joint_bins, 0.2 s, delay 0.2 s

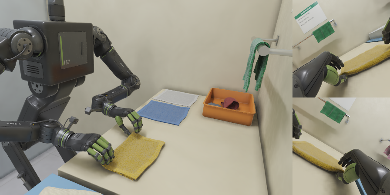R joints -3 59 -52 125 -60 -50 110, 395 -203 848, 66 17 -73, 74 2 67, 24, tips 15 27 124, 21 66 125, 4 66 125, -13 67 121, -27 68 109. L joints 34 25 -96 116 -49 -87 99, 393 -3 852, 66 -17 -73, -74 -1 -67, 25, tips 15 -27 125, 21 -67 126, 4 -66 126, -12 -67 122, -28 -68 109. Torso joints 441. Base. Camera 739 -710 1293, -36 87 -34, 91 40 5

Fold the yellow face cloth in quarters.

124 130 128 131 124 125 129 65 128 128 128 128 128 128 128 128 128 128 128 128 128 128 128 126 128 127 130 126 126 127 65 128 128 128 128 128 128 128 128 128 128 128 128 128 128 128 128 128 128 128
